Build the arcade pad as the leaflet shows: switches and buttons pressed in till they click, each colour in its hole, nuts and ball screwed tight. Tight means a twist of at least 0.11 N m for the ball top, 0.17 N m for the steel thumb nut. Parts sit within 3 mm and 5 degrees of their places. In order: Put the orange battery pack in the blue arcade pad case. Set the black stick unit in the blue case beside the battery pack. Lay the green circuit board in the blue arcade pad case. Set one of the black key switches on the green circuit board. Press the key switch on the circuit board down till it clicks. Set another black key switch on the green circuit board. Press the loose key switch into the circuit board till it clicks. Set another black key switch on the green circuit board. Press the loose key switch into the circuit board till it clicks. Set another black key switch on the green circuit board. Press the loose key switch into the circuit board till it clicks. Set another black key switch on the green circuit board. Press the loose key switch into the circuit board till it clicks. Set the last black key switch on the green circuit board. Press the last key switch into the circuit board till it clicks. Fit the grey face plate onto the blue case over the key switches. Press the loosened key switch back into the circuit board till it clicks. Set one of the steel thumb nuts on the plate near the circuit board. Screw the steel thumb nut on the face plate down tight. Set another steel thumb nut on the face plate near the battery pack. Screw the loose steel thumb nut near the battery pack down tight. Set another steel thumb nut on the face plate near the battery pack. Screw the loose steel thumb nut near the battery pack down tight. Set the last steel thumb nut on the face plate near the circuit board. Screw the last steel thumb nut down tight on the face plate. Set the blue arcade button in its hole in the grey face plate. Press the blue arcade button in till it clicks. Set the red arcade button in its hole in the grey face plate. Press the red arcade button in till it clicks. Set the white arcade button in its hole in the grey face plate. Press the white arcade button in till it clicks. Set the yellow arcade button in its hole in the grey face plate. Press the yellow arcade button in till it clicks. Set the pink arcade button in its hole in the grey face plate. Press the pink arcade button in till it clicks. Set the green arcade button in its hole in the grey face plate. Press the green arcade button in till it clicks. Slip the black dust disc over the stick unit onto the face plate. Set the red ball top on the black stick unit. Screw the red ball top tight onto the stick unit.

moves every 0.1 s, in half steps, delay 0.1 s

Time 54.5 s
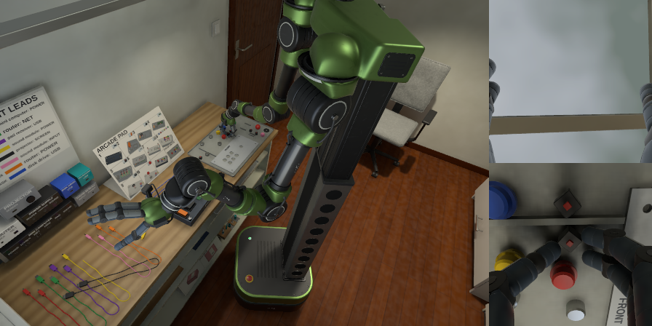C546 R490790594500600500589500455016t500484645i512517646m488517646e546692522 L425655340411513455511599506126t500575645i512426647m488426647e528690391

Rt500501500i500499500m500499500
Rt500503499i500497499m500498499
Rt500506497i500495498m500496498
hold
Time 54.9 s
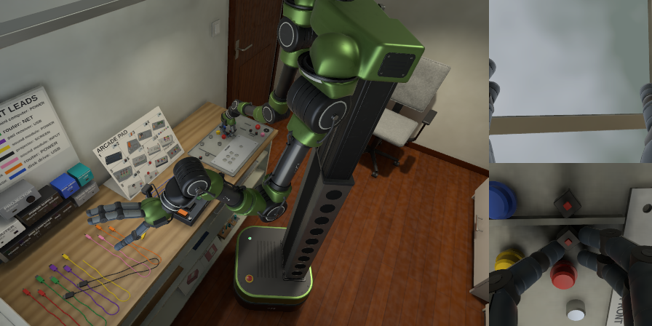C546 R490790594500600500589500455011t500486645i512516647m488513646e546692522 L425655340411513455511599506126t500575645i512426647m488426647e528690391

R501488498t500506498i500494498m500496499
R500466496500496500500t500504499i500493498
R494448475500480500500
R484442441500452500500
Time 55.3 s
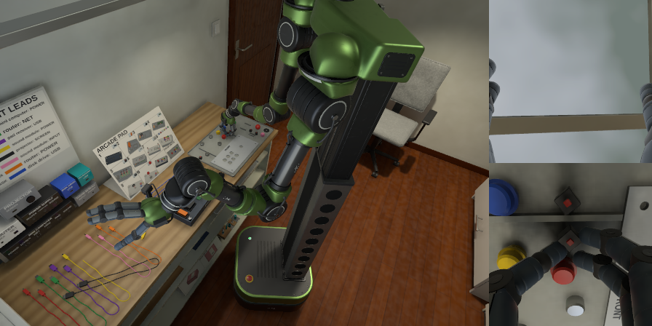C546 R490787594500600500590500456007t500488645i512516647m488508645e547692521 L425655340411513455511599506126t500575645i512426647m488426647e528690391

R474450401500422500500
R465464373500400500500
R460474355500386500500
R458482350499380502500
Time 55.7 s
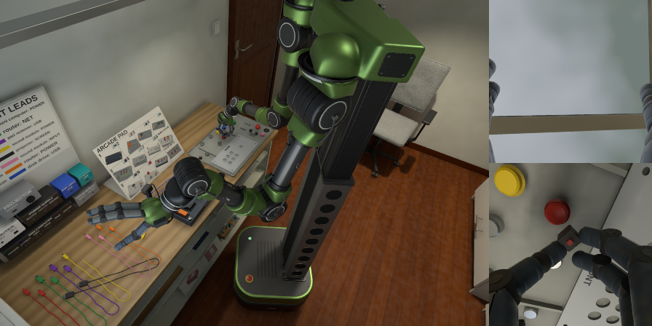C546 R486780579501600501600499494007t500488645i512516647m488508645e551693514 L425655340411513455511599506126t500575645i512426647m488426647e528690391

R457484347497376501500
R457486347497376501500
R456486344497374501500
R456486344496374500500
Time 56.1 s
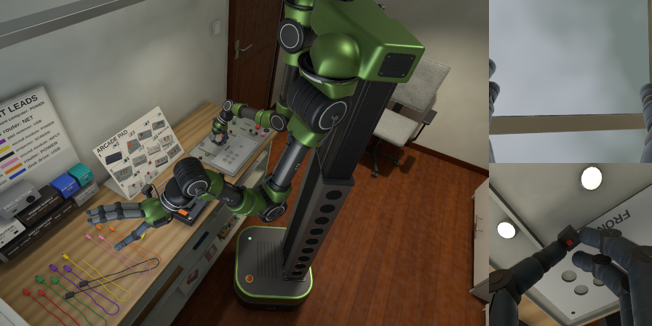C546 R479777555500600502582499557007t500488645i512516647m488508645e554693511 L425655339411513455511599506126t500575645i512426647m488426647e528690391

R456486344496374500500
R456486344496376500500
R458486345496376500500
R458486345498376499500
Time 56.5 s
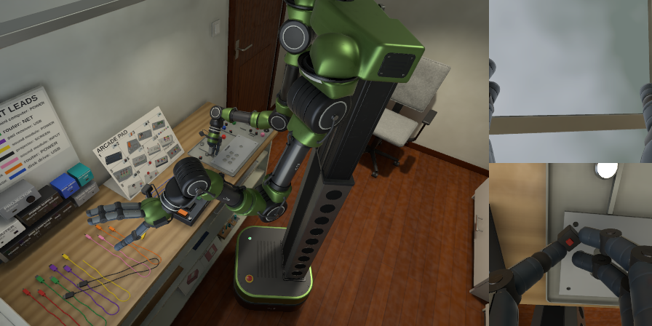C546 R472775531500600501528499596007t500488645i512516647m488508645e552693512 L425655339411513455511599506126t500575645i512426647m488426647e528690391

R458488345498376499500
R458494350498380499500
R463510367496394498500
R474536397496418498500
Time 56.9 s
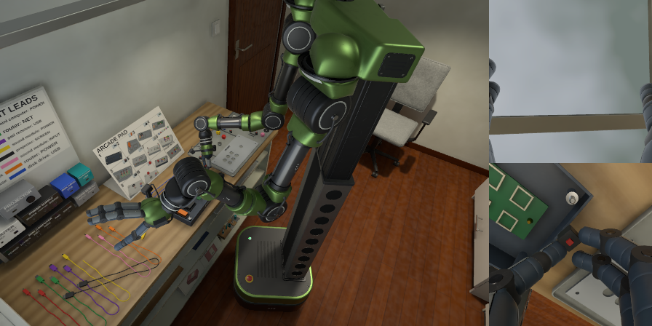C546 R465774507499600502463498593007t500488645i512516647m488508645e543692514 L425655339411513455511599506126t500575645i512426647m488426647e528690391

R483554432496446498500
R493560463498470499500i500492497
R498550486
hold
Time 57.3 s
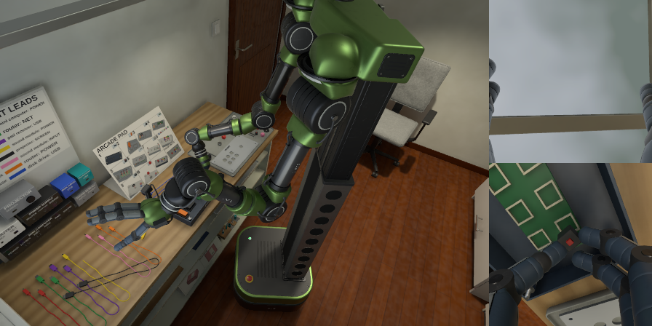C546 R462782496500600501437500578007t500488645i512516647m488508645e531690512 L425655339411513455511599506126t500575645i512426647m488426647e528690391

R501514498
hold
hold
hold
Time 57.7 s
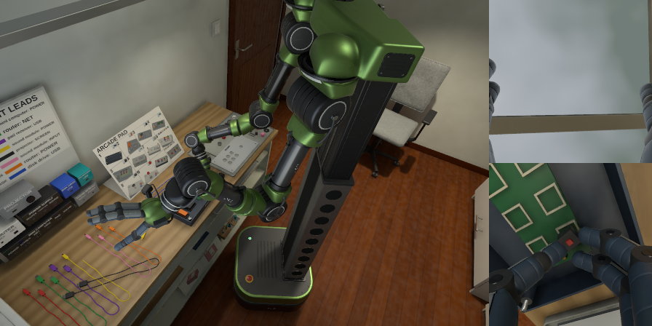C546 R462785495500600500436500577007t500488645i512515647m488508645e528690511 L425655339411513455511599506126t500575645i512426647m488426647e528690391

hold
R502498501499518502500
R502498501499532502500
R504498500500540500500
R504500500500534500500
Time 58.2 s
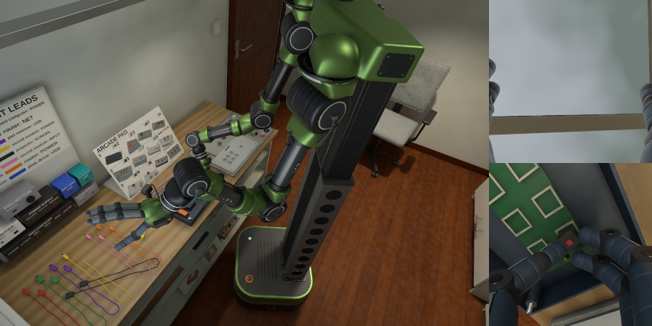C546 R462785495500600500444500583007t500488645i512515647m488508645e529690512 L425655339411513455511599506126t500575645i512426647m488426647e528690391

R503502499500522500500
R502506501
hold
R502506501
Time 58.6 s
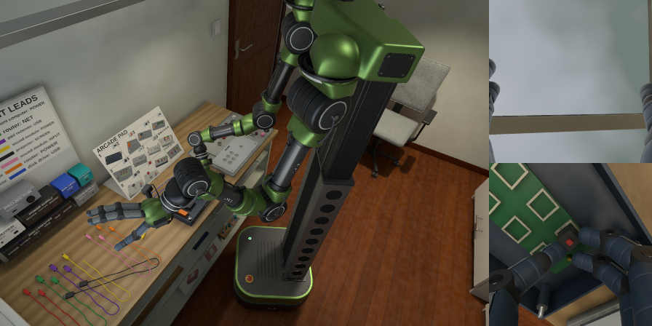C546 R462786495500600500454500589007t500488645i512515647m488508645e532691512 L425655339411513455511599506126t500575645i512426647m488426647e528690391

R502504501
hold
hold
hold
R502498501t500502500i500496499
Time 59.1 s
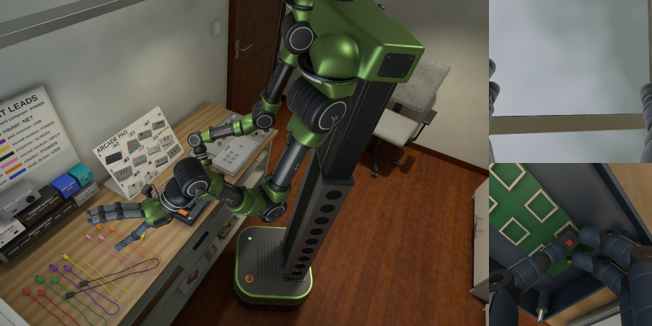C546 R462786495500600500455500589007t500488645i512515647m488508645e531691512 L425655339411513455511599506126t500575645i512426647m488426647e528690391

R502496501t500501500i500499500
Rt500499500i500502500m500502500
R502494501t500497499i500503500m500503500
R502486501i500503499m500504500
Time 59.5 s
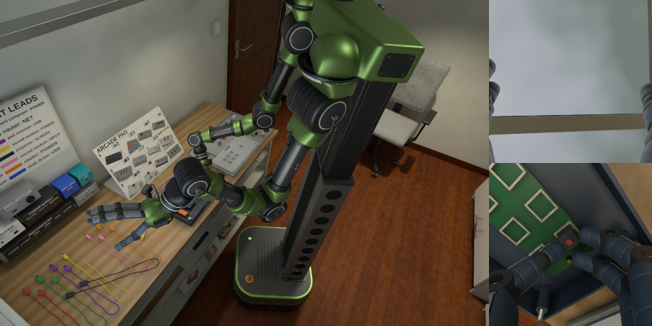C546 R462786495500600500454500589008t500487645i512516647m488508645e532691512 L425655339411513455511599506126t500575645i512426647m488426647e528690391

R502478501t500497500i500502500
R498472504504502502500i500499500m500504501
R493470506507502503500t500498501i500499500m500505501
R483478512515500510500
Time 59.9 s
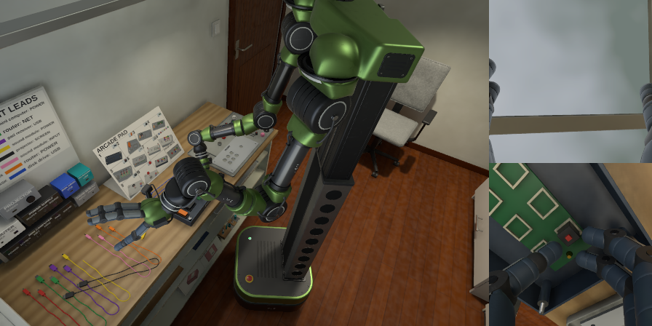C546 R462783495500600501455499589015t500484645i512519647m488512645e533691512 L425655339411513455511599506126t500575645i512426647m488426647e528690391

R477488516523500513500t500498500m500504501
R481498513
R489506508513500506500t500499500
R496516505
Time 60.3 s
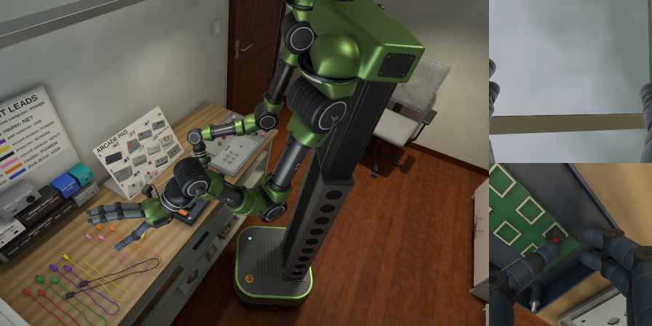C546 R459781497495599510455489589018t500482645i512518647m488517646e535691511 L425655339411513455511599506126t500575645i512426647m488426647e528690391

R501526503
R502532501
R504538502
R503536504t500496502
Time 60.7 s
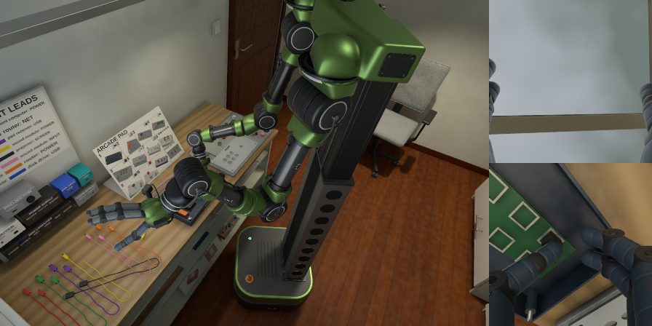C546 R459783498494599512455487588016t500485643i512518646m488517646e533691511 L425654339411513455511599506126t500575645i512426647m488426647e528690391

R501530507t500493504
R500512509t500490506
R499492511t500488507
R498480508t500487507
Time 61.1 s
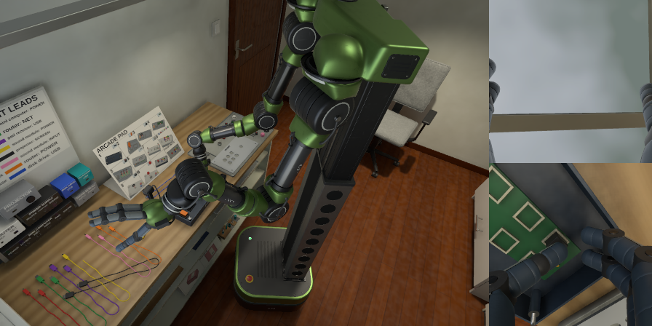C546 R459784497494599511455487588012t500488641i512518646m488517646e532691511 L426655339411513455511599506126t500575645i512426647m488426647e528690391

R500470504t500488506
R504466502t500490504
R504464500t500497500
R507474499t500504497
